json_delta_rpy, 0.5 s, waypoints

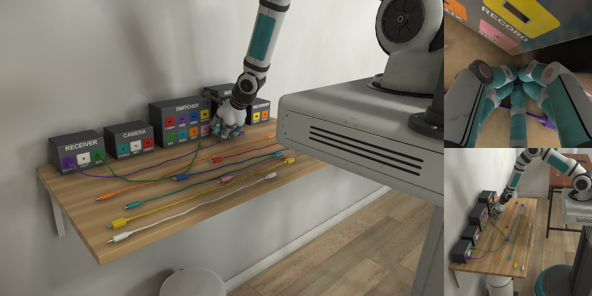R 703 -118 939, 57 1 -82, -25 -95 -18, 12, tips 0 -14 147, 13 -4 147, 8 11 147, -8 11 146, -13 -4 146. Base. Camera -161 588 1336, 71 -59 -38, -63 -77 1

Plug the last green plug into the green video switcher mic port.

{"arm": {"position": {"x": -24.4, "y": 0.3, "z": -3.6}, "rotation": {"roll": 0.0, "pitch": 0.1, "yaw": 0.0}, "thumb": {"thumb_x": 0.0, "thumb_y": 0.2, "thumb_z": 0.1}, "index": {"index_x": -0.1, "index_y": 0.1, "index_z": 0.0}, "middle": {"middle_x": -0.2, "middle_y": 0.0, "middle_z": 0.0}, "ring": {"ring_x": -1.6, "ring_y": 0.6, "ring_z": 0.5}, "little": {"little_x": -1.7, "little_y": -0.2, "little_z": 0.4}}}
